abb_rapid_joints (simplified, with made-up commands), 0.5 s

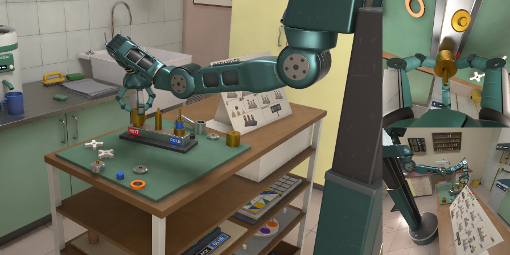R joints -11 68 44 -44 -112 -97, 659 42 100, 1 -1 -100, -3 100 -1, 40, tips 0 -30 137, 24 14 136, -24 14 135. Torso joints 612. Base. Camera -417 900 568, 65 -68 -35, -71 -70 4
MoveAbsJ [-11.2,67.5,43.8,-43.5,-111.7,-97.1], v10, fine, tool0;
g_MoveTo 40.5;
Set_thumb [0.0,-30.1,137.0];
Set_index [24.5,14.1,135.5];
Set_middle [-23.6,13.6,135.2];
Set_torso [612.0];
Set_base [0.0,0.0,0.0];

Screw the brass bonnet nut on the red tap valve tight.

MoveAbsJ [-10.8,59.5,61.9,-38.4,-102.3,-124.8], v150, fine, tool0;
g_MoveTo 46.0;
Set_thumb [0.0,-32.7,137.1];
Set_index [27.2,15.5,135.8];
Set_middle [-25.5,14.6,135.4];
Set_base [-0.1,0.0,0.0];
